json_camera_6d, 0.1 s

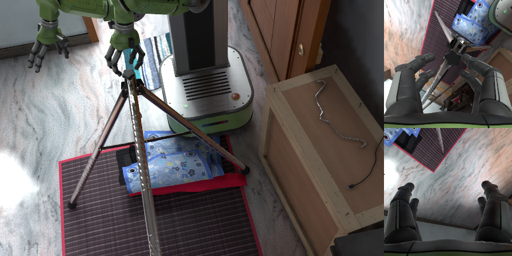R -545 -259 1711, -21 74 64, -53 46 -71, 126, tips 18 -74 147, 18 74 147, -18 74 147, -18 -74 147. L -226 -208 1522, -9 71 70, 79 -38 48, 50, tips 18 33 146, 18 -33 147, -18 -33 146, -18 33 146. Camera 2064, -6 -55 -84
{"right": {"position": [-0.545, -0.259, 1.711], "rotation": [0.821, 0.489, -0.294, -0.529, 0.459, -0.713], "gripper": 0.126, "thumb": [0.018, -0.074, 0.147], "index": [0.018, 0.074, 0.147], "middle": [-0.018, 0.074, 0.147], "ring": [-0.018, -0.074, 0.147]}, "left": {"position": [-0.226, -0.208, 1.522], "rotation": [-0.605, -0.597, 0.526, 0.791, -0.380, 0.479], "gripper": 0.050, "thumb": [0.018, 0.033, 0.146], "index": [0.018, -0.033, 0.147], "middle": [-0.018, -0.033, 0.146], "ring": [-0.018, 0.033, 0.146]}}

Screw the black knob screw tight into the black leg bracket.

{"right": {"position": [-0.545, -0.259, 1.711], "rotation": [0.821, 0.489, -0.295, -0.530, 0.459, -0.713], "gripper": 0.126, "thumb": [0.018, -0.074, 0.147], "index": [0.018, 0.074, 0.147], "middle": [-0.018, 0.074, 0.147], "ring": [-0.018, -0.074, 0.147]}, "left": {"position": [-0.225, -0.207, 1.525], "rotation": [-0.878, -0.369, 0.304, 0.478, -0.669, 0.569], "gripper": 0.050, "thumb": [0.018, 0.034, 0.147], "index": [0.018, -0.033, 0.147], "middle": [-0.018, -0.033, 0.146], "ring": [-0.018, 0.032, 0.147]}}
